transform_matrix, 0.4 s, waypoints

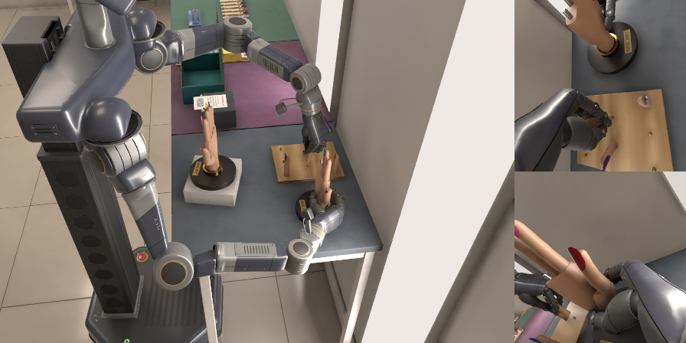R 572 -82 79, -12 98 -13, 99 12 0, 28, tips 15 26 124, 24 69 126, 7 70 125, -10 43 56, -22 41 51. L 550 118 82, -16 34 -93, -57 73 37, 0, tips 16 -49 121, 26 -54 126, 5 -52 125, -10 -43 56, -22 -42 51. Base. Camera 370 -1003 1046, 2 73 -69, 100 -2 0
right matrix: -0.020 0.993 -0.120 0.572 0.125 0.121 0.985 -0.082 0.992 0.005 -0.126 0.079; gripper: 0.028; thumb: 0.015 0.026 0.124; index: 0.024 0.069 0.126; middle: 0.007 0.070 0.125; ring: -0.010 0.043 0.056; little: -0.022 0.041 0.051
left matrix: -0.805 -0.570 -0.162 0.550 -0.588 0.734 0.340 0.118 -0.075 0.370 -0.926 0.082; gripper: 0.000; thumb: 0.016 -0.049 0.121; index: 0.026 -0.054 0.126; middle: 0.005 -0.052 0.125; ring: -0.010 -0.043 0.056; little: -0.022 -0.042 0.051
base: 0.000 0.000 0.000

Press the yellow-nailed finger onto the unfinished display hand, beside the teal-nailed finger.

right matrix: -0.021 0.992 -0.124 0.570 0.124 0.126 0.984 -0.080 0.992 0.005 -0.126 0.079; gripper: 0.013; thumb: 0.016 0.039 0.121; index: 0.022 0.058 0.123; middle: 0.007 0.062 0.123; ring: -0.011 0.042 0.056; little: -0.021 0.041 0.052
left matrix: -0.811 -0.563 -0.157 0.550 -0.580 0.737 0.347 0.120 -0.079 0.373 -0.925 0.081; thumb: 0.016 -0.053 0.119; index: 0.022 -0.045 0.123; middle: 0.006 -0.045 0.122; ring: -0.010 -0.043 0.055; little: -0.021 -0.041 0.051
